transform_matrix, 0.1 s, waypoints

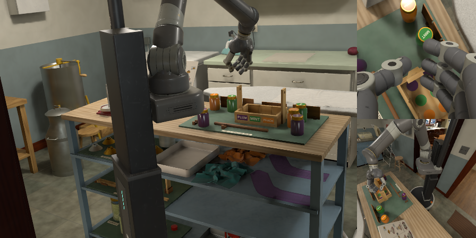R 549 360 261, 1 48 -88, 100 2 2, 14, tips 0 -19 176, 30 17 178, 0 17 178, -30 17 178. Base. Camera -437 -1302 645, 35 88 -31, 92 -40 -8
matrix: -0.028 1.000 0.007 0.549 0.879 0.021 0.475 0.360 0.475 0.020 -0.880 0.261; gripper: 0.014; thumb: 0.000 -0.019 0.176; index: 0.030 0.017 0.178; middle: 0.000 0.017 0.178; ring: -0.030 0.017 0.178
base: 0.000 0.000 0.000

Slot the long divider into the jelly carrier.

matrix: -0.185 0.983 -0.010 0.574 0.925 0.177 0.336 0.382 0.332 0.053 -0.942 0.214; gripper: 0.013; thumb: 0.000 -0.020 0.175; index: 0.030 0.018 0.178; middle: 0.000 0.018 0.178; ring: -0.030 0.018 0.178
base: 0.000 0.000 -0.001
